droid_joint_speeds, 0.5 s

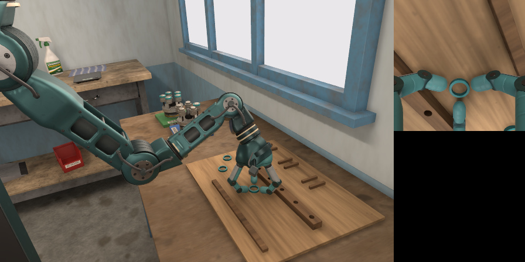R joints -6 28 88 -35 -94 -128, 559 -13 11, -1 0 -100, -55 83 0, 37, tips 0 -27 136, 23 13 137, -23 13 137. Torso joints 586. Base. Camera 286 -580 498, 20 88 -43, 96 -27 -10

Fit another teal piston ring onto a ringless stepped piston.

[0.00, 0.00, -0.01, 0.00, 0.01, 0.01, 0.83, 0.000, 0.012, 0.000, -0.010, -0.007, 0.000, 0.010, -0.006, 0.000, 0.000, 0.000, 0.000, 0.000]
